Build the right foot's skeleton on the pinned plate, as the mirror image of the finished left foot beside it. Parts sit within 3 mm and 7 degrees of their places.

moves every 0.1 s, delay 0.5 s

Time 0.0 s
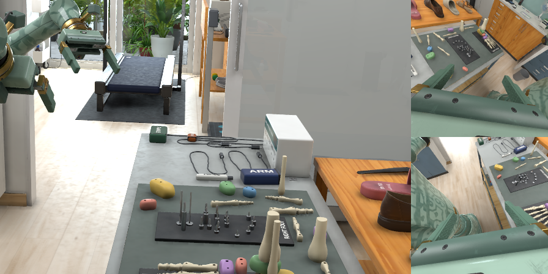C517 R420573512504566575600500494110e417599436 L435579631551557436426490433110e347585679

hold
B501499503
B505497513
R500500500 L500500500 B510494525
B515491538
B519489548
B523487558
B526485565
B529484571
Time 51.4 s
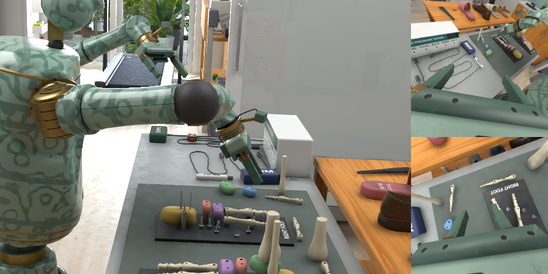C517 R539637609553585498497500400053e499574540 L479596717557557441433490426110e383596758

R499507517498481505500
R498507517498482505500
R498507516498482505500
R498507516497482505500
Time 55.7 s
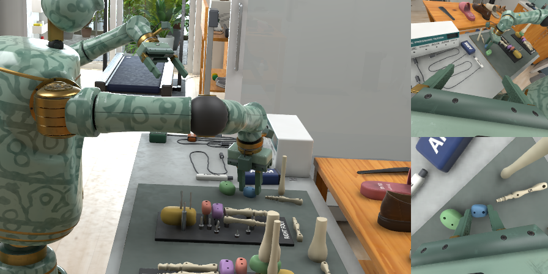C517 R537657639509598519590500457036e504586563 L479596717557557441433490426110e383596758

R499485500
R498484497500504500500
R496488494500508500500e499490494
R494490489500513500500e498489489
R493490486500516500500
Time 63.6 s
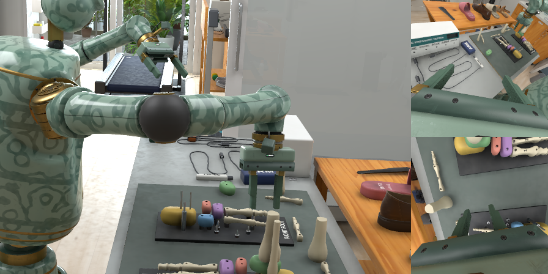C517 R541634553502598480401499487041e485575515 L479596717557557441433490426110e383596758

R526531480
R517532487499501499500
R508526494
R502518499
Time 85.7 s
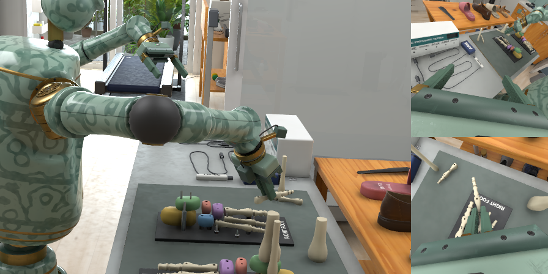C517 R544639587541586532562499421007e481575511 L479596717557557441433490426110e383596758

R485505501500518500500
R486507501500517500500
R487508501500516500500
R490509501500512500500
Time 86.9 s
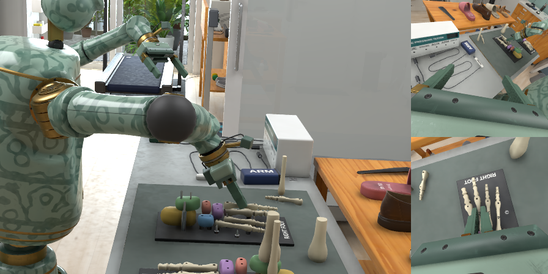C517 R529646587552586501502500400007e488576518 L479596717557557441433490426110e383597758

R501504500
R501507500e502501502
R500511499e502501502
R500513499
R500513500
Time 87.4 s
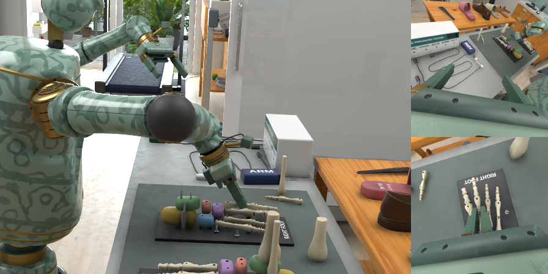C517 R529646587552586501502500400007e488576518 L479596717557557441433490426110e383597758

R500511499
R500507500
R500503500
hold
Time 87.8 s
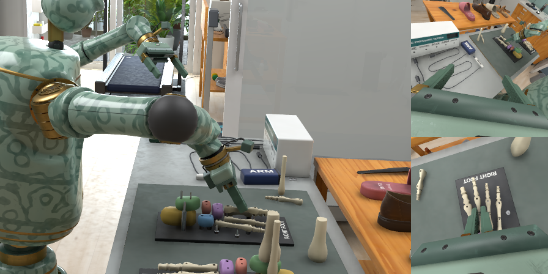C517 R529650587552586501502500400007e488577519 L479596717557557441433490426110e384597758

hold
R500502499500500501510
R500502499500500501506
hold
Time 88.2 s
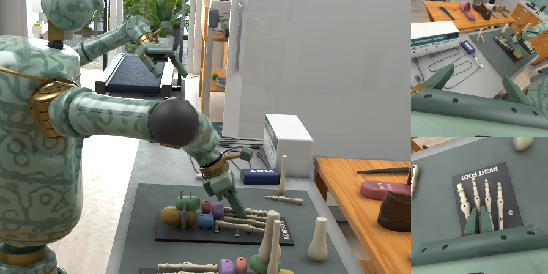C517 R529654587552586501502500400007e489579520 L479596717557557441433490426110e383597758

hold
R500494499
R499483499
R502471497500504499500
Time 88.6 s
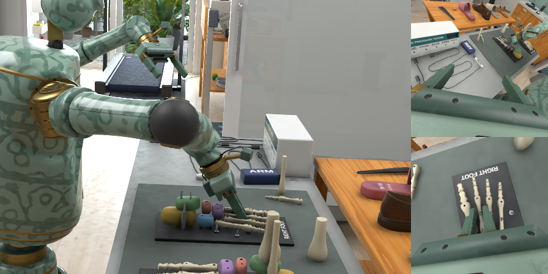C517 R529654588551586501502500400016e489579520 L479596717557557441433490426110e383597758

R507464493500509499500
R511466490500513500533
R514473487500516500500
R515481485500518499500e502487508
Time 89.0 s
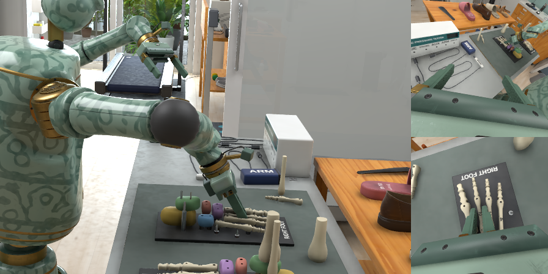C517 R530653587551586501502500400013e489579520 L479596717557557441433490426110e383597758

R516486484500519499500
R515489485499519499500
R515492485499519499500
R515493485499519499500
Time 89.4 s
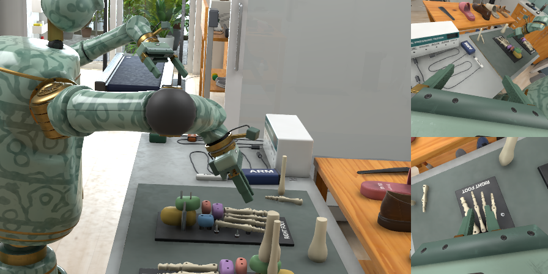C517 R533639584551586494488500401040e487573519 L479596717557557441433490426110e384597758

R515494484499518499500
R514495484499518499500
R514496485499519499500
R514497486500519499500
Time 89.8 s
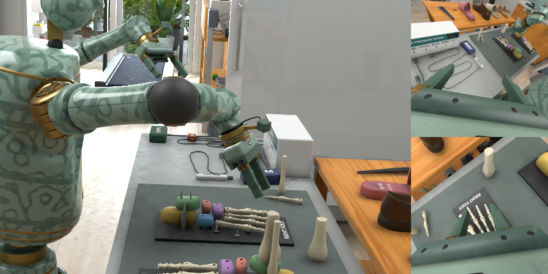C517 R540634578549585479461500408046e488569522 L479596717557557441433490426110e383596758

R514498486499518499500
R514498485499518499500
R514498485499518499500
R514499486499518499500
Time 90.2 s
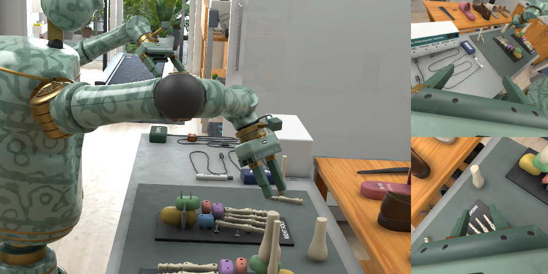C517 R547631571542584466437499422046e491568526 L479596717557557441433490426110e383596758

R514499486499518499500
R513500486499518499500
R513500486499518499500
R514500486499518500500
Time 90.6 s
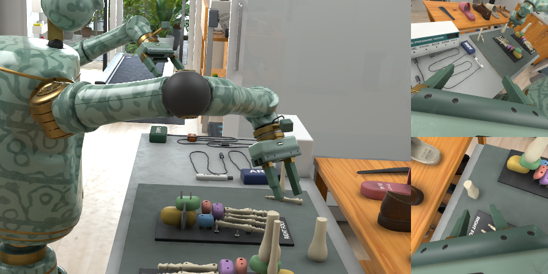C517 R554631565532583454418500442046e494568532 L479596717557557441433490426110e383596758

R514501486499519500500
R513501487499518499500
R511501488499516499500
R509501490499513500500
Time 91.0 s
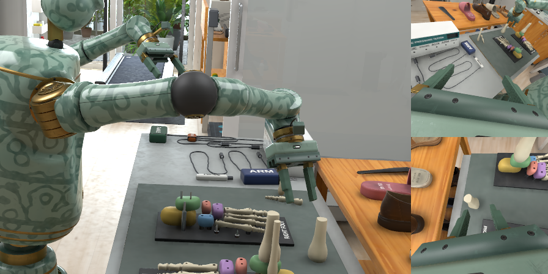C517 R560631559519582446406500466046e497569538 L479596717557557441433490426110e383596758

R507501492499510500500
R505500495499506499500
hold
hold
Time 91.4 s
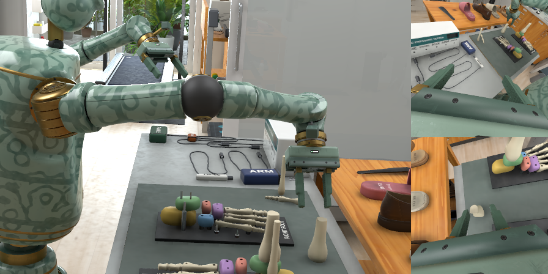C517 R566632554504581442400500493046e501573548 L479596717557557441433490426110e383596758

R499499500500500500500
hold
hold
R501504499500501500500
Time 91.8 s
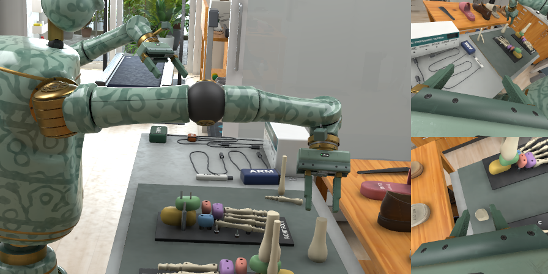C517 R569632551496581441400500506046e503577557 L479596717557557441433490426110e383596758

R502510498500502500500
R502517498
R501523499
R500526499
R499525500
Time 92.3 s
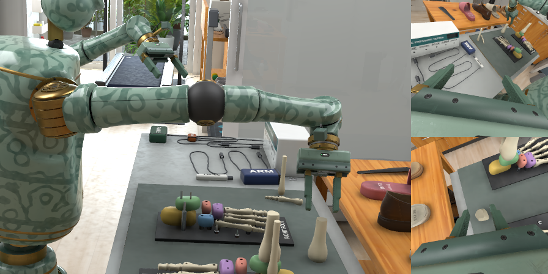C517 R569632551496581441400500506046e503577558 L479596717557557441433490426110e383596758

R500517500
R500508500
hold
R499500500
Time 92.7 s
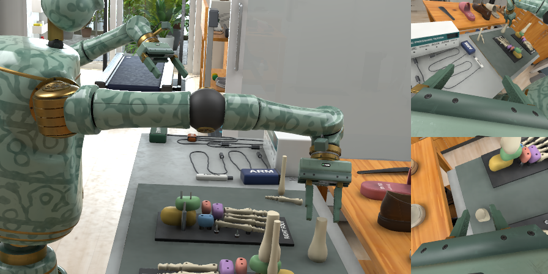C517 R570639551495581441400500508046e504583560 L479596717557557441433490426110e383596758

hold
R500500500500501500460
R500500500500501500460
R499500500500500500460
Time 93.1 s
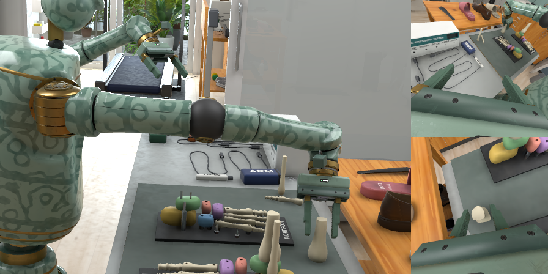C517 R570647551495581441400500508046e504587561 L479596717557557441433490426110e383596758

hold
hold
hold
R500492499
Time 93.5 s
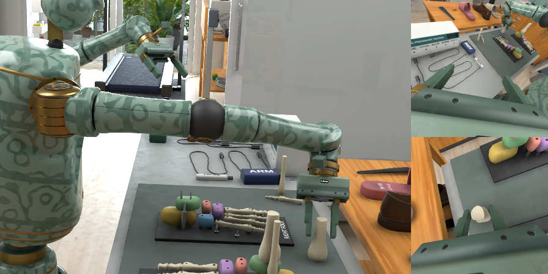C517 R570647551495581441400500509028e504588561 L479596717557557441433490426110e383596758

R499485499500499500500
R497485501500496500500
R494490502500492500500
R491492504500487500500
R488492505500484500500
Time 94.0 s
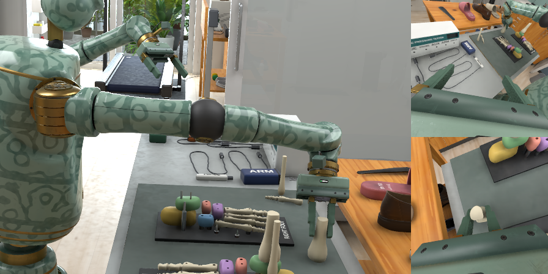C517 R570647551495581441400500508026e504588561 L479596717557557441433490426110e383596758

R486492506500482500500
R486492506500481501500
R486493506500481501500
R486493507500481500500
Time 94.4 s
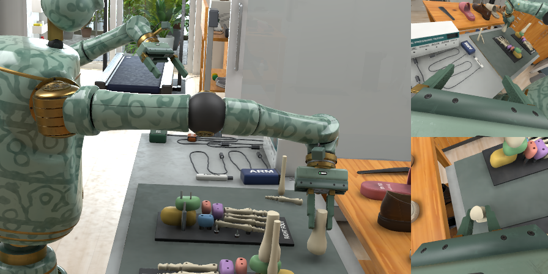C517 R569642551499581441400500502026e504582556 L479596717557557441433490426110e383596758

R486493507501481500500
R486493507500481501500
R486494507500481501500
R486494508500481500500
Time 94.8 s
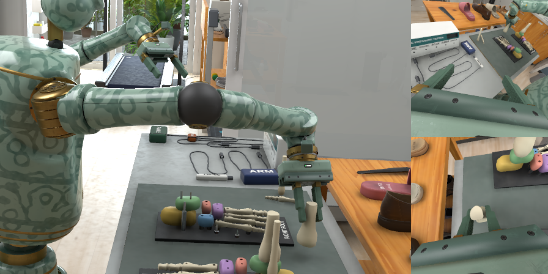C517 R563639553514581443403500476026e500574542 L479596717557557441433490426110e383596758

R486494508500481500500
R485494507500481500500
R486494507500481500500
R486494508500481500500
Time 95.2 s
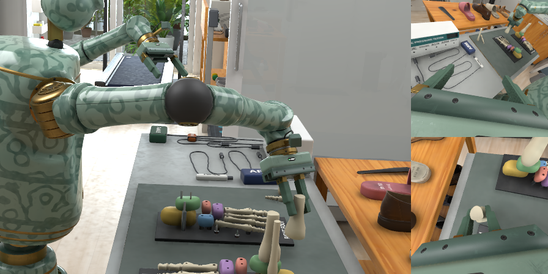C517 R557636556530581449414500449026e494571531 L479596717557557441433490426110e383596758

R485494508500481501500
R485494508500480501500e484501482
R485494508500481500500e484501483
R485494508500481500500e484505483
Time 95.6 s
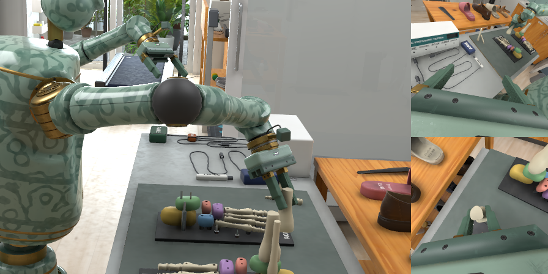C517 R551634559543581460432500427026e489570522 L479596717557557441433490426110e383596758

R485494508500481500500e483506482
R484495508501481500500e482506483
R484495509501481500500e483508485
R484495509500481500500
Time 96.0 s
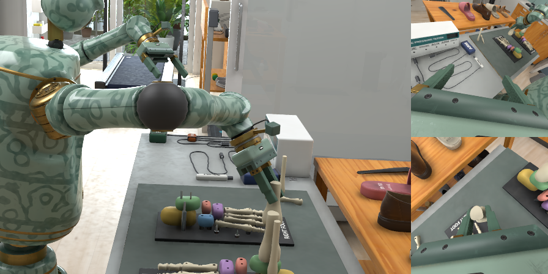C517 R545631563552581474456499410026e483570514 L479596717557557441433490426110e384597758

R484494509500481500500
R484494509500481500500
R483494508500480500500
R483495508500480500500
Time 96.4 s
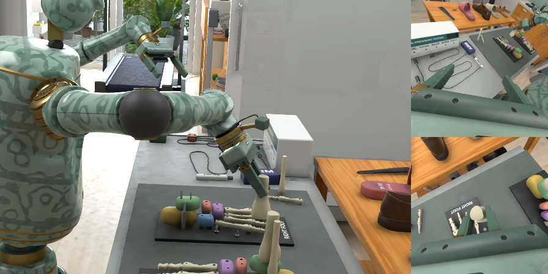C517 R538629566558581490482500402026e475572507 L479596717557557441433490426110e383597758

R483495508501481500500
R483495508500481500500
R482495509500481501500
R483495509500481501500
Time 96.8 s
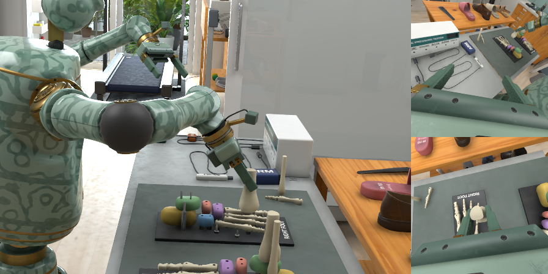C517 R531627570558581506511500401026e468577500 L479596717557557441433490426110e384597758

R482495508500480500500
R482495508501480500500
R482495508501481500500
R482495508500481500500
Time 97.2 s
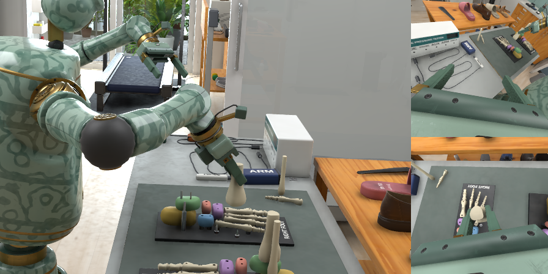C517 R524624573554581522539500408026e461583496 L479596717557557441433490426110e384597758

R481495508500480500500
R481495508500481500500
R481496507500481500500
R482496507500481500500
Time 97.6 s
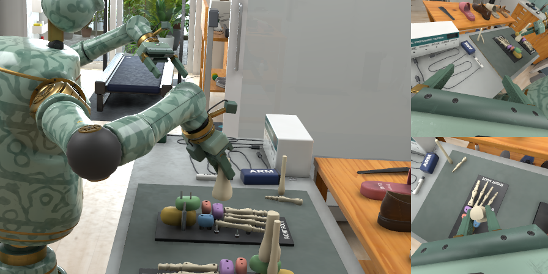C517 R516623576545581537564500423026e456587493 L479596717557557441433490426110e384597758

R481496507501480500500
R481496507501480500500
R481497506500481500500
R481497506500481500500
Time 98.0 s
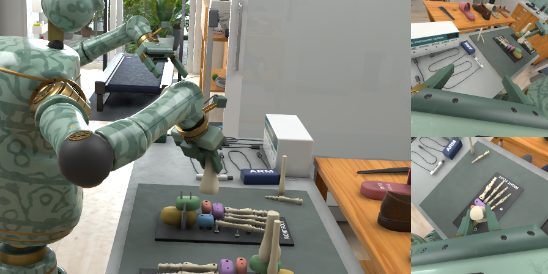C517 R508621580532582548583500444026e453589492 L479596717557557441433490426110e384597758

R482498506500482500500
R484499506500484500500
R487501504500487500500
R491502502500491500500
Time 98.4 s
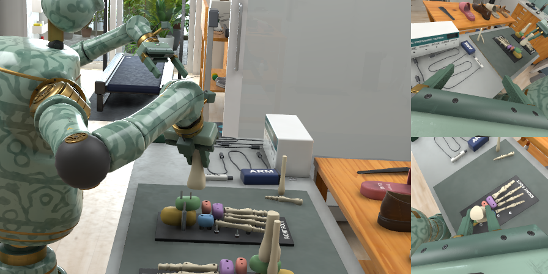C517 R500619582517581556595500470026e452590492 L479596717557557441433490426110e384597758

R496502501
hold
hold
hold
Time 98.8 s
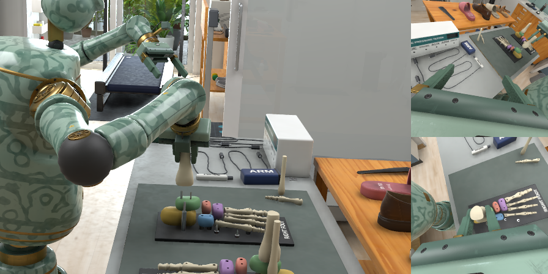C517 R493619585502581558600500496026e454588492 L479596717557557441433490426110e384597758

R499502500501501501504
R498505500501501502500
R499506500500501502500
R500506500
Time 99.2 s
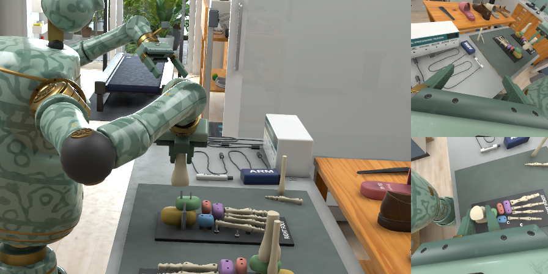C517 R491620585498581558600500504026e454588492 L479596717557557441433490426110e384597758

R500506500
R499506500
R499508500
R499512500
R500517500
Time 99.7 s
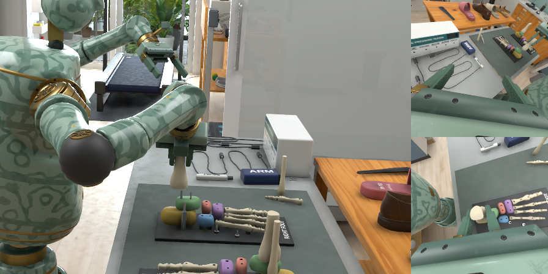C517 R490621586496581559600503502027e454588492 L479596717557557441433490426110e384597758

R500521499
R501521499498500502504
R501519499
R500515500499500502504
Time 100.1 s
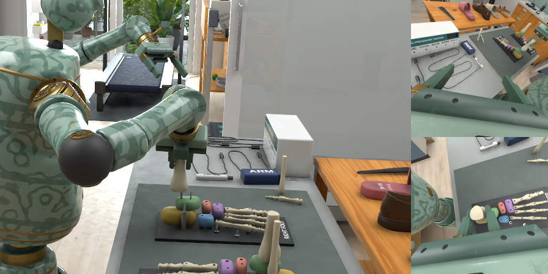C517 R490623586497581559600502502027e454589492 L479596717557557441433490426110e384597758

hold
R500512499
hold
hold
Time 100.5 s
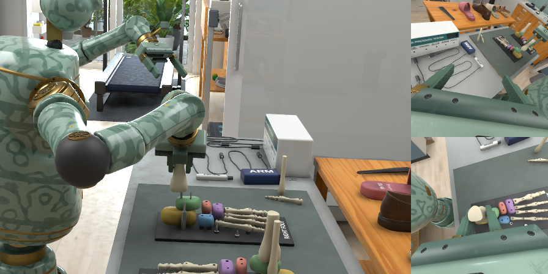C517 R490626586497580560600501503029e453590492 L479596717557557441433490426110e383597758

hold
R499502499499500501500
R499494500500500500500
R499489500
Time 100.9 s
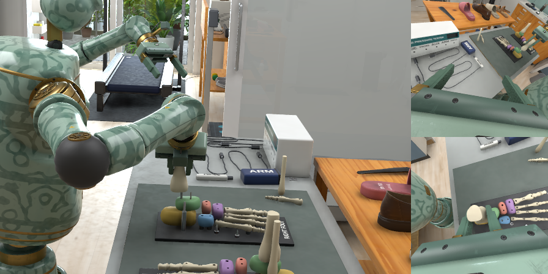C517 R490627586497580560600501503029e453590492 L479596717557557441433490426110e384597758

R498488500
R499493500
hold
hold
hold
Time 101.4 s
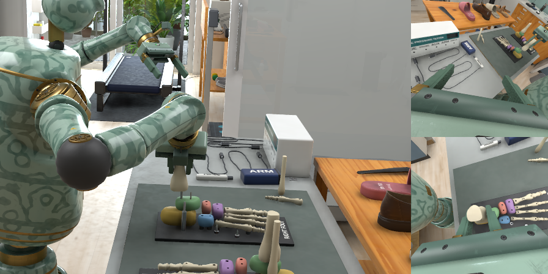C517 R490625586497580560600501503029e452590492 L480596717557557441433490426110e384597758

R504501501500500501500
R509502501500501503500
R511503501500501503500
R510503501500501503500
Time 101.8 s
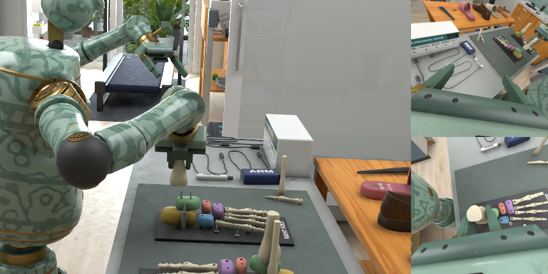C517 R490623586497580560600501503029e453589492 L479596717557557441433490426110e384597758

R506503500
R502504500
R500505500
R499507500
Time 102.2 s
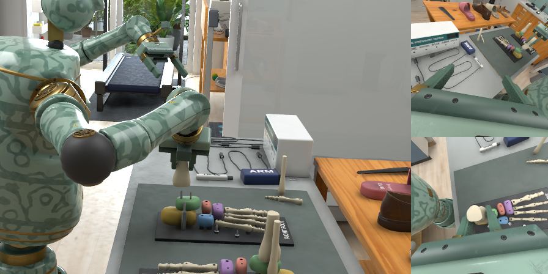C517 R492624586495580560600504502029e454588492 L479596717557557441433490426110e384597758

R499508500
R500508499
R500508499
hold
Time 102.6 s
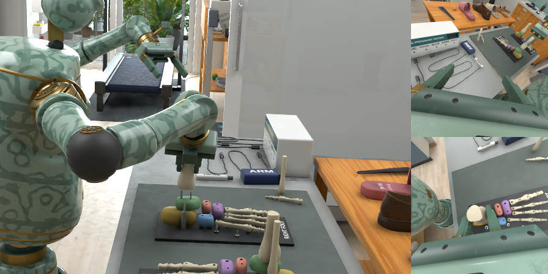C517 R495625586494580560600506502029e457587493 L479596717557557441433490426110e384597758

hold
hold
R499500500499500500500
R499493500500500500500
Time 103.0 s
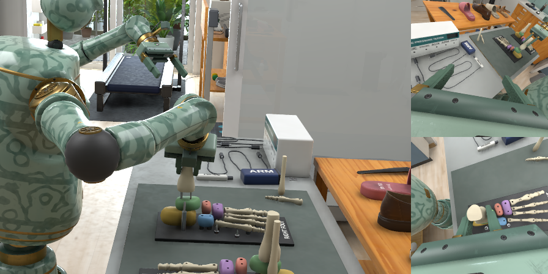C517 R495627587494579561600506502029e456587493 L479596717557557441433490426110e384597758

R499489500
R498489500
R499493500
hold
hold
